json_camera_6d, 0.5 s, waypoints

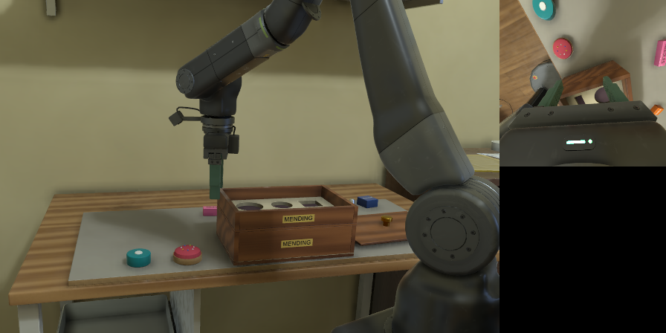R -71 45 995, -3 98 22, 1 -22 98, 78. Base. Camera 421, 4 -97 -22
{"arm": {"position": [-0.071, 0.045, 0.995], "rotation": [-0.999, -0.034, 0.002, 0.010, -0.218, 0.976], "gripper": 0.078}, "base": [0.000, 0.000, 0.000]}

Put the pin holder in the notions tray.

{"arm": {"position": [-0.127, 0.136, 0.961], "rotation": [-0.992, -0.063, 0.111, 0.122, -0.213, 0.969], "gripper": 0.078}, "base": [0.000, 0.000, 0.000]}
